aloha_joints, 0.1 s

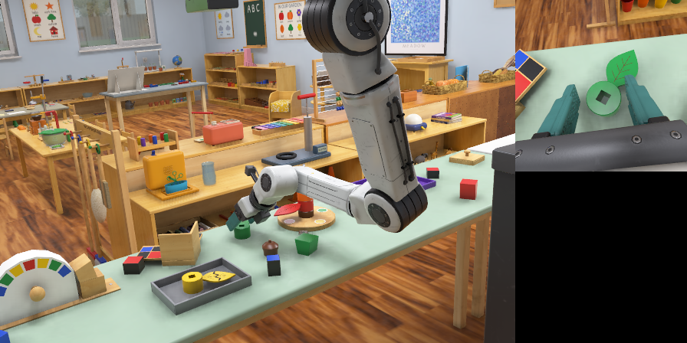R joints 97 21 -101 95 -152 44 -10, 837 -13 845, 73 16 -67, 21 -98 0, 60. Torso joints 565. Base. Camera -352 521 1368, 86 -43 -28, -47 -88 -7
[1.692, 0.359, -1.760, 1.663, -2.659, 0.764, -0.176, 0.64, 0.565, 0.000, 0.000, 0.000]

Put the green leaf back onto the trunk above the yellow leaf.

[1.682, 0.359, -1.766, 1.620, -2.653, 0.721, -0.184, 0.64, 0.565, 0.000, 0.000, 0.000]
